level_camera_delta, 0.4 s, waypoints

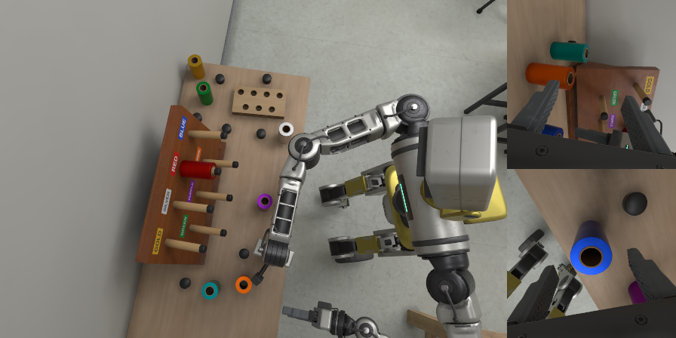R 52 1096 -8, -1 100 0, -93 -1 36, 78. L 99 1033 -173, -94 31 15, -27 -93 25, 70. Base. Camera 1228, 0 97 23, 100 0 0

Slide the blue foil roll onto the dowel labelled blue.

R500570500 L500500500500500500500
